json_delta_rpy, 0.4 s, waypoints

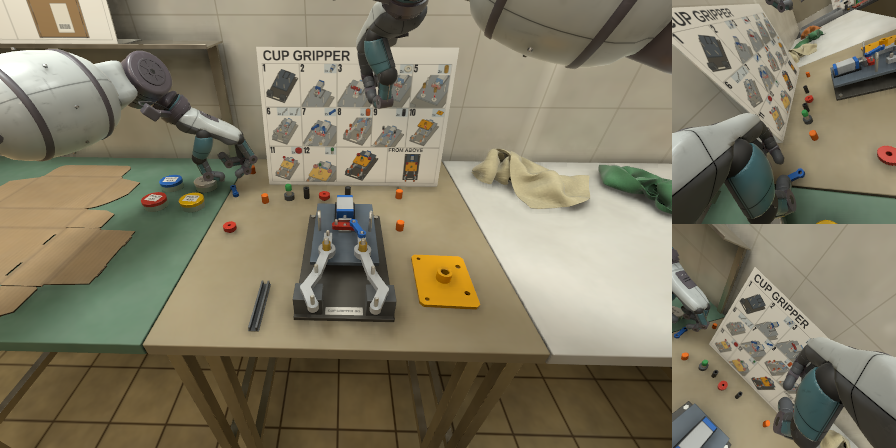R 856 -60 225, 3 -10 -99, 98 18 1, 4, tips 24 40 133, 26 76 136, 9 54 93. L 918 268 36, -6 -3 -100, -49 87 0, 10, tips 24 -37 133, 26 -79 136, 8 -55 93. Base. Camera 267 2 392, 80 2 -60, 2 -100 0

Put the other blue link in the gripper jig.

{"right": {"position": {"x": -27.4, "y": -110.7, "z": -10.0}, "rotation": {"roll": 4.6, "pitch": 1.7, "yaw": -4.5}, "thumb": {"thumb_x": 0.2, "thumb_y": 0.7, "thumb_z": -0.7}, "index": {"index_x": -0.1, "index_y": -0.2, "index_z": -0.1}, "middle": {"middle_x": -0.1, "middle_y": 0.2, "middle_z": -0.4}}, "left": {"position": {"x": 2.0, "y": 0.0, "z": -2.0}, "rotation": {"roll": 0.4, "pitch": -0.4, "yaw": 0.2}, "thumb": {"thumb_x": -0.2, "thumb_y": 0.1, "thumb_z": 0.0}, "index": {"index_x": -0.3, "index_y": -0.5, "index_z": -0.5}, "middle": {"middle_x": -0.3, "middle_y": -0.1, "middle_z": 0.2}}, "base": {"forward": 0.3, "left": -0.3, "turn_left": 0.0}}
